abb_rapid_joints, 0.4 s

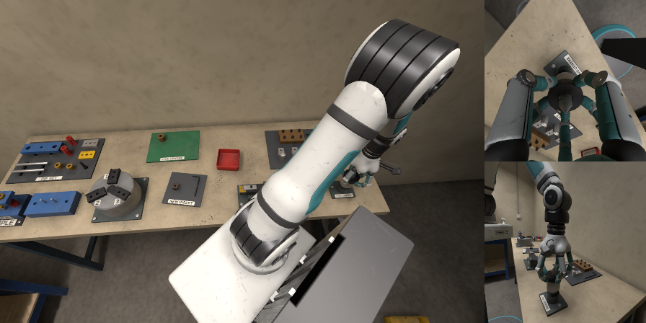R joints 97 28 116 0 37 -145, -1 -468 117, 0 0 -100, 68 73 0, 52, tips 0 -34 146, 33 -11 146, 21 27 146, -20 27 146, -32 -10 146. Torso joints 767. Camera -10 134 842, 40 -40 -82, -70 -71 0
MoveAbsJ [97.4,27.6,115.6,0.1,36.9,-144.6], vmax, fine, tool0;
g_MoveTo 52.0;
Set_thumb [0.0,-33.9,145.7];
Set_index [32.6,-10.6,145.7];
Set_middle [20.8,27.1,145.7];
Set_ring [-19.9,27.4,145.9];
Set_little [-32.1,-10.2,146.0];
Set_torso [767.5];

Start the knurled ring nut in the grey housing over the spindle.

MoveAbsJ [97.4,27.8,115.6,0.2,36.6,-99.3], vmax, fine, tool0;
g_MoveTo 37.2;
Set_thumb [0.0,-15.2,137.3];
Set_index [5.7,-3.0,132.7];
Set_middle [4.5,3.6,131.0];
Set_ring [-4.1,3.6,132.1];
Set_little [-5.0,-0.5,132.0];
